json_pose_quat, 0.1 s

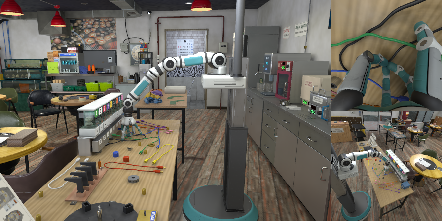R 701 158 841, 0 0 -100, 85 -53 0, 0, tips 0 -8 136, 91 -30 144, 6 5 136, -6 5 137, -96 -31 142. Base. Camera 240 1943 1418, 10 -97 -21, -99 -10 -1
{"arm": {"position": [0.701, 0.158, 0.841], "rotation": [0.002, 0.874, 0.486, 0.001], "gripper": 0.000, "thumb": [0.000, -0.008, 0.136], "index": [0.091, -0.030, 0.144], "middle": [0.006, 0.005, 0.136], "ring": [-0.006, 0.005, 0.137], "little": [-0.096, -0.031, 0.142]}, "base": [0.000, 0.000, 0.000]}

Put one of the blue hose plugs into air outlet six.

{"arm": {"position": [0.701, 0.158, 0.840], "gripper": 0.001, "thumb": [0.000, 0.002, 0.128], "index": [0.089, -0.029, 0.145], "middle": [-0.001, -0.001, 0.130], "ring": [0.000, -0.001, 0.130], "little": [-0.090, -0.029, 0.145]}}
